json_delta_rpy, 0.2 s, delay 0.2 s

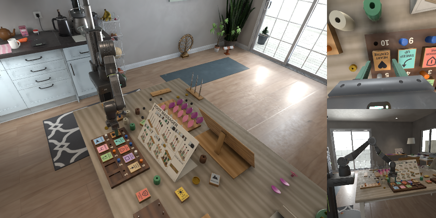R 635 -177 56, 0 1 -100, 100 -1 0, 61. Base. Camera 1558 -399 1042, -63 43 -65, 54 84 3

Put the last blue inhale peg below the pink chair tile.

{"arm": {"position": {"x": -39.5, "y": 24.1, "z": 14.8}, "rotation": {"roll": 0.0, "pitch": -0.1, "yaw": 0.5}, "grip": 0.28}}
